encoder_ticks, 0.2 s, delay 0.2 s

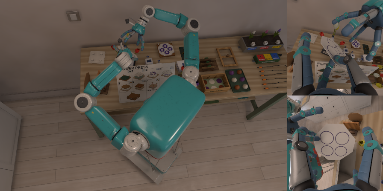R joints 90 76 -63 93 143 -76 130, 452 -206 421, -2 74 -67, -1 -67 -74, 126, tips 0 -83 117, 83 0 117, 0 83 117, -83 0 117. L joints 99 23 -49 101 -113 79 20, 426 -122 428, 49 -58 -65, 0 -75 66, 0, tips 0 3 122, 79 0 121, 0 -5 122, -79 0 121. Torso joints 512. Base. Camera -118 429 1390, 26 -37 -89, -77 -64 4
3073,2917,1335,3104,3673,1187,3531,126,0,-83,117,83,0,117,0,83,117,-83,0,117,3171,2315,1485,3192,766,2942,2272,0,0,3,122,79,0,121,0,-5,122,-79,0,121,512,0,0,2048

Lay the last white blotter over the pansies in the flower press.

3059,2904,1323,3170,3640,1272,3586,126,0,-81,118,80,0,118,0,79,120,-80,0,118,3170,2315,1485,3192,766,2942,2271,0,0,-24,97,79,0,121,0,32,82,-79,0,121,512,0,0,2048
